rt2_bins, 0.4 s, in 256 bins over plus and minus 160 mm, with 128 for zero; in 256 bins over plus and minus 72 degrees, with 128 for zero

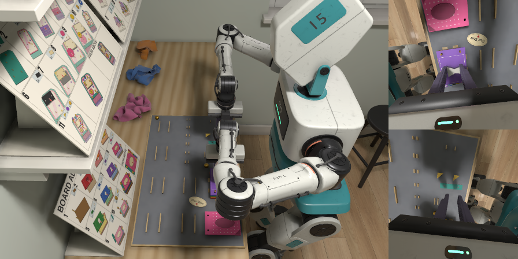R 316 -116 882, 0 0 -100, -100 -1 0, 28. L 323 82 856, 0 0 -100, 100 1 0, 39. Base. Camera 417 828 1863, 1 -70 -71, -100 -2 1

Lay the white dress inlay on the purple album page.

0 128 128 128 128 128 128 200 128 128 125 128 128 128 196 128 128 128
